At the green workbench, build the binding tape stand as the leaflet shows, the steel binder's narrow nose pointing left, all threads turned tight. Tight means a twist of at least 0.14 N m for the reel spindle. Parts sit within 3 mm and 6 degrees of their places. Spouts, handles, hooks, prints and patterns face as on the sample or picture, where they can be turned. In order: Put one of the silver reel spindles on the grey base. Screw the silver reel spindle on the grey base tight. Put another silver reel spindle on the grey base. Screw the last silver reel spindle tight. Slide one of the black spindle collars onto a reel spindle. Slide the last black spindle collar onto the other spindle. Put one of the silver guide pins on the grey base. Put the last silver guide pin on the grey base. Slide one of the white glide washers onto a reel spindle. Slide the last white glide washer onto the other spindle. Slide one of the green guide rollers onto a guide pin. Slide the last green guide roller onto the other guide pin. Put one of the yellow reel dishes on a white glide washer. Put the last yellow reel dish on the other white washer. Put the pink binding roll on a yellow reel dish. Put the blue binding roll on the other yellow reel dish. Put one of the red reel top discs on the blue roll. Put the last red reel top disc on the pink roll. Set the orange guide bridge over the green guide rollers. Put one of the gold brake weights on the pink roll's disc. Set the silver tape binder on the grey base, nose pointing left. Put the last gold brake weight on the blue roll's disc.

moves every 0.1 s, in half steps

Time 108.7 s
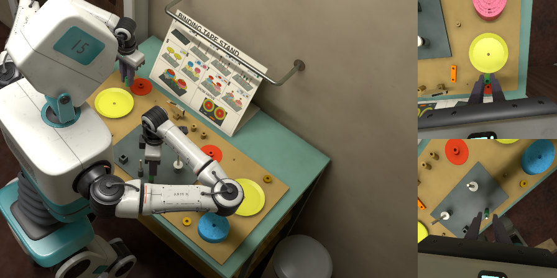C554 R494858477500600500496500400032e544801422 L464865571500600501419500559018e392779584

R539466492500520500500 L526468384497504501500
R543472492500522500500 L526470384
R548476491500522500500 L524470383498502499500
R550480490500522500500 L526472382498502499500e571468474
R550484490500524500500 L526474382498502499500e578466466
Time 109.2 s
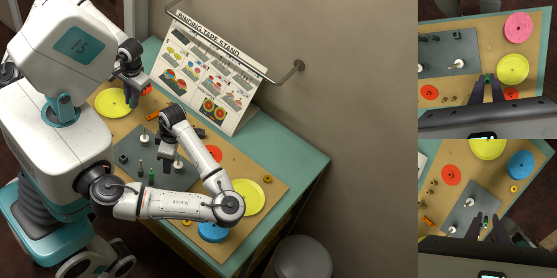C554 R507851474500600501475501403032e544797412 L471857539500600501421499561017e409770579

R548488491498524499500 L526476382498504499500e580470460
R546490491498522499500 L524480381e583474451
R543492492500520500500 L526482382498502499500
R539496492500518500500 L526482382498502499500
R534500495501516498500 L526486384
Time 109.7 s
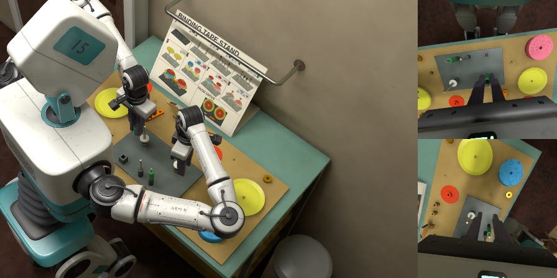C554 R518849472500600500457500410032e543797403 L478852506500600500422499563017e431763564

R527502495501514498500 L526492390498502499500
R520504496500510500500 L522500406e560492432
R516506497500506500500 L516506423498502499500
R509508499500504500500 L510512453
R504506499 L505516479
